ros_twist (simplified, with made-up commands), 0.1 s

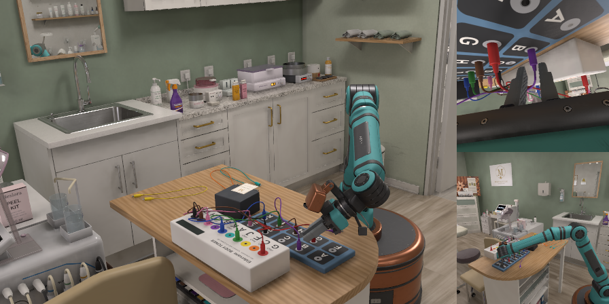R 870 323 65, 54 -57 -62, 73 68 0, 19. Base. Camera 1858 1048 740, -65 -69 -32, -71 70 -6

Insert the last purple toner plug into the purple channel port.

twist: {linear: {x: -0.091, y: -0.018, z: 0.097}, angular: {x: 0.86, y: 0.57, z: -0.78}}
gripper: {position: 0.028}
cmd_vel: {linear: {x: 0.000, y: 0.000}, angular: {z: 0.00}}
